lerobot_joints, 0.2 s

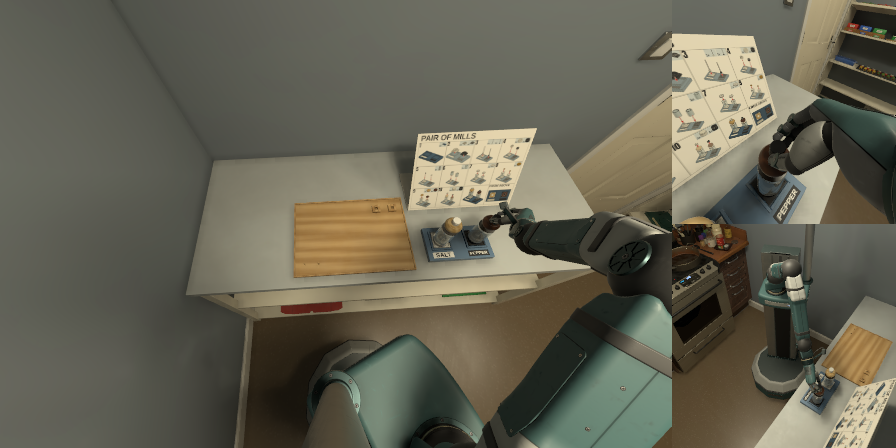R joints -28 47 102 -15 44, 614 336 183, 5 50 -87, 100 -9 0, 18, tips 14 29 124, 25 62 126, 7 62 125. Torso joints 772. Base. Head 62 62. Camera -29 230 885, 22 42 -88, 88 -47 0
{"j1.pos": -28.2, "j2.pos": 46.8, "j3.pos": 102.3, "j4.pos": -15.5, "j5.pos": 43.7, "grip.pos": 19, "thumb_x.pos": 14.0, "thumb_y.pos": 28.8, "thumb_z.pos": 124.5, "index_x.pos": 24.7, "index_y.pos": 62.2, "index_z.pos": 126.1, "middle_x.pos": 6.6, "middle_y.pos": 61.8, "middle_z.pos": 124.6, "t1.pos": 772.2, "forward.pos": 0.0, "left.pos": 0.0, "turn_left.pos": 0.0, "pan.pos": 62.0, "tilt.pos": 61.9}

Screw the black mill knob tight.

{"j1.pos": -28.3, "j2.pos": 46.7, "j3.pos": 99.9, "j4.pos": -10.4, "j5.pos": 37.7, "grip.pos": 18, "thumb_x.pos": 14.0, "thumb_y.pos": 27.8, "thumb_z.pos": 124.5, "index_x.pos": 24.7, "index_y.pos": 63.2, "index_z.pos": 126.1, "middle_x.pos": 6.6, "middle_y.pos": 62.8, "middle_z.pos": 124.6, "t1.pos": 772.2, "forward.pos": 0.0, "left.pos": 0.0, "turn_left.pos": 0.0, "pan.pos": 62.0, "tilt.pos": 61.9}
